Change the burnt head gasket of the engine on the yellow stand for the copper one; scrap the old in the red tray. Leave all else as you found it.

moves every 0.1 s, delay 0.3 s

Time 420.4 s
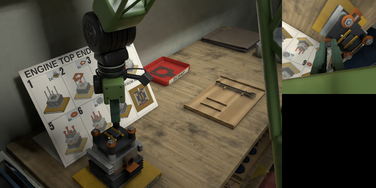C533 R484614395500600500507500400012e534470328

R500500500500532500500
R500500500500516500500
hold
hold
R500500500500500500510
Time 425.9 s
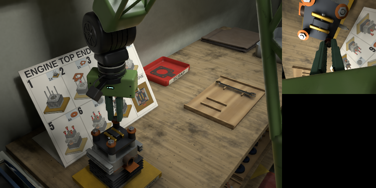C533 R484614395500600500401500516012e534470328

R500500500500537500500
R500500500500540500500
R500500500500540500500
R500500500500540500500
R500500500500540500500
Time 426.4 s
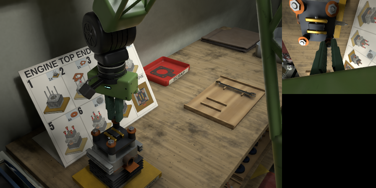C533 R484614395500600500412500548012e534470328

R500500500500540500500
R500500500500540500500
R500500500500541500500
R500500500500541500500
R500500500500540500500
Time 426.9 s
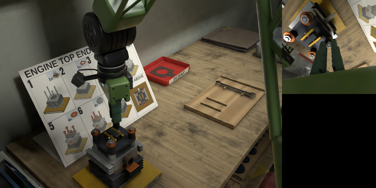C533 R484614395500600500470500595012e533470328

R500500500500540500500
R500500500500540500500
R500500500500540500500
R500500500500540500500
R500500500500540500500
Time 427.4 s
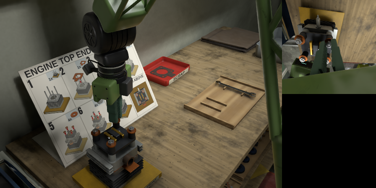C533 R484614394500600500545500589012e533470328

R500500500500541500500
R500500500500541500500
R500500500500540500500
R500500500500540500500
R500500500500540500500
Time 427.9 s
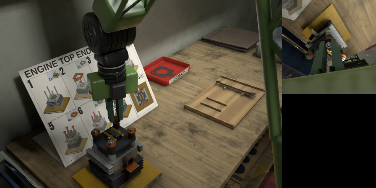C533 R484614394500600500594500533012e533470328

R500500500500540500500
R500500500500540500500
R500500500500540500500
R500500500500540500500
R500500500500541500500
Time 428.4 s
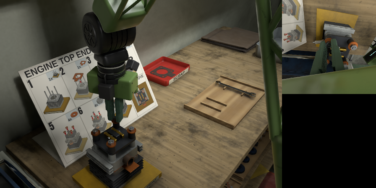C533 R484614394500600500591500458012e533470328

R501500500500541500500
R501500500500540500500
R501500500500540500500
R500500500500540500500
R501500500500540500500
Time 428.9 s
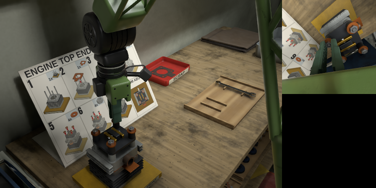C533 R484614394500600500536500407012e533470328

R501500500500540500500
R501500500500537499500
R501500500500531499500
R500500500500518500500
R500500500500506500500
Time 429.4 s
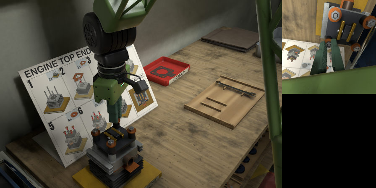C533 R484614395500600500462500408012e534470328

hold
hold
R501500500500500500510
R501500500500500500507
hold
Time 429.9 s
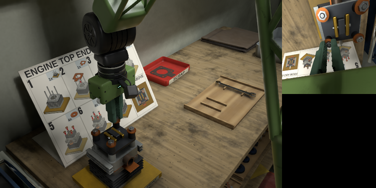C533 R484614395500600500436500423012e533470328

hold
R500500500500496500500
R500500500500481500500
R499500500500467500500
R499500500500461500500
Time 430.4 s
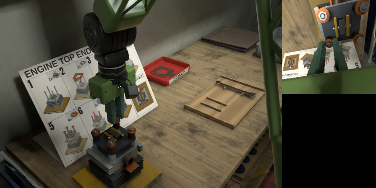C533 R484614395500600500437500423019e533470328

R500500500500459500500
R501500500500459500500
R500500500500460500500
R500500500500460500500
R500500500500460500500
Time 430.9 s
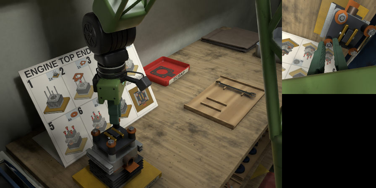C533 R484614395500600500497500400019e533470328

R500500500500460500500
R500500500500460500500
R500500500500460500500
R500500500500460500500
R500500500500459500500
